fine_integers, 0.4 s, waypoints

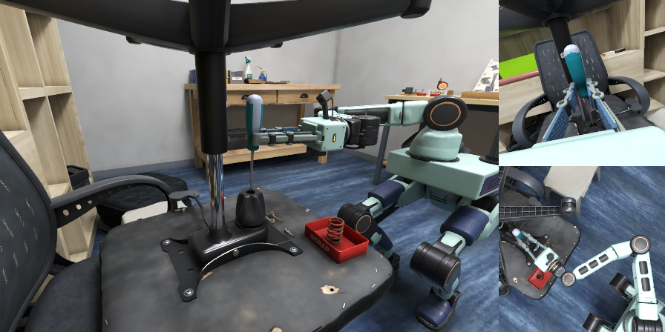R 695 -28 780, 99 -14 1, -14 -99 2, 21. Base. Camera 942 390 886, -45 -83 -33, -88 47 0
69504,-2795,78028,21311,-1300,21539,2127,0,0,0

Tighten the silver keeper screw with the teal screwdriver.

69526,-3550,77989,23574,4856,24026,0,-10,5,3
